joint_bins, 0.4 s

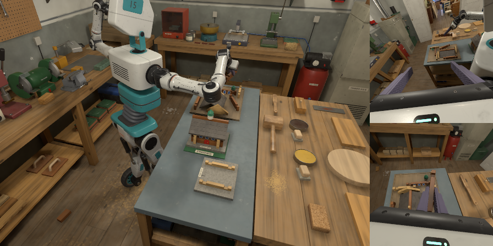R joints 103 83 -84 114 -95 62 20, 537 -358 257, 70 19 -69, 26 -97 -1, 15. L joints 41 86 43 118 -43 98 7, 242 278 486, 60 -62 -50, -76 -63 -12, 128. Torso joints 390. Base. Camera -681 -1164 881, 57 58 -59, 72 -70 1

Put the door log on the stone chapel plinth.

130 144 137 108 173 136 59 0 128 128 128 128 128 128 128 255 128 128 128 128
